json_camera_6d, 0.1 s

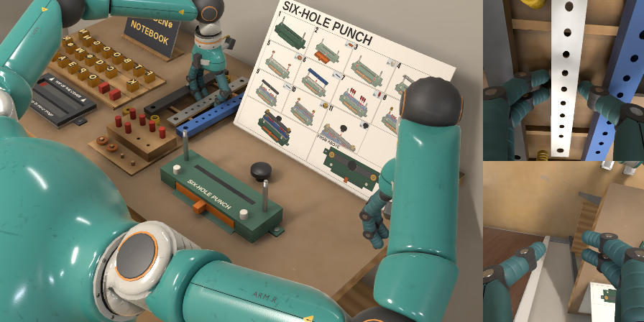R 226 116 957, -1 77 64, -86 -33 39, 40, tips 0 -29 146, 12 28 146, -12 28 146. L -73 -145 1569, -1 77 64, 73 44 -52, 32, tips 0 25 145, 12 -24 147, -12 -24 147. Base. Camera 909, 1 -77 -64
{"right": {"position": [0.226, 0.116, 0.957], "rotation": [-0.506, 0.547, -0.667, -0.862, -0.326, 0.387], "gripper": 0.040, "thumb": [0.000, -0.029, 0.146], "index": [0.012, 0.028, 0.146], "middle": [-0.012, 0.028, 0.146]}, "left": {"position": [-0.073, -0.145, 1.569], "rotation": [0.685, -0.462, 0.564, 0.729, 0.441, -0.524], "gripper": 0.032, "thumb": [0.000, 0.025, 0.145], "index": [0.012, -0.024, 0.147], "middle": [-0.012, -0.024, 0.147]}, "base": [0.000, 0.000, 0.000]}

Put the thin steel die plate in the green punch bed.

{"right": {"position": [0.226, 0.116, 0.957], "rotation": [-0.506, 0.547, -0.667, -0.862, -0.326, 0.387], "gripper": 0.040, "thumb": [0.000, -0.029, 0.146], "index": [0.012, 0.028, 0.147], "middle": [-0.012, 0.028, 0.147]}, "left": {"position": [-0.073, -0.146, 1.569], "rotation": [0.685, -0.462, 0.564, 0.729, 0.440, -0.524], "gripper": 0.022, "thumb": [0.000, 0.020, 0.145], "index": [0.012, -0.018, 0.147], "middle": [-0.012, -0.019, 0.147]}, "base": [0.000, 0.000, 0.000]}
